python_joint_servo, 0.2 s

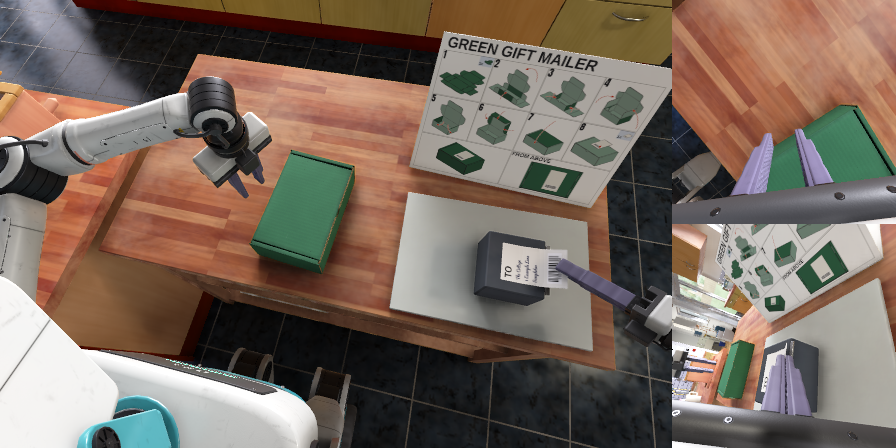R joints 28 87 -42 56 -18 81 -28, 453 -538 948, 54 73 -42, 0 -50 -87, 0. L joints 98 21 -86 87 -88 101 -54, 494 91 971, 5 9 -99, 87 -50 0, 34. Torso joints 320. Base. Camera 190 -198 1614, 36 13 -92, 23 -97 -5
right.servo_j([0.481, 1.517, -0.726, 0.979, -0.314, 1.412, -0.483])
right.gripper.move(0.000)
left.servo_j([1.707, 0.363, -1.493, 1.513, -1.537, 1.765, -0.945])
left.gripper.move(0.034)
torso.move(0.320)
base.move(0.000, 0.000, 0.000)

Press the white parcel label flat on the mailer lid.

right.servo_j([0.477, 1.599, -0.719, 1.088, -0.271, 1.370, -0.433])
left.servo_j([1.707, 0.362, -1.494, 1.512, -1.537, 1.765, -0.945])
